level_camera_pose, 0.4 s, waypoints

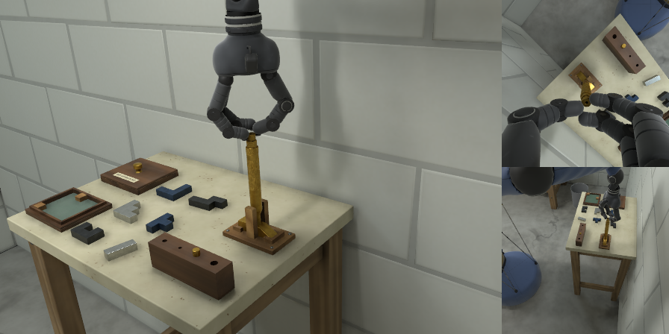R -19 300 834, 0 100 0, -100 0 -6, 0, tips 0 -14 159, 15 16 162, -15 0 155. Camera 509, -3 40 92, 100 7 0
R495575458500600500400500494000t500500500i500500500m500500500

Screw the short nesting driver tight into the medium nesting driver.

R496575458500600500426500567000t500512492i500484492m500499500
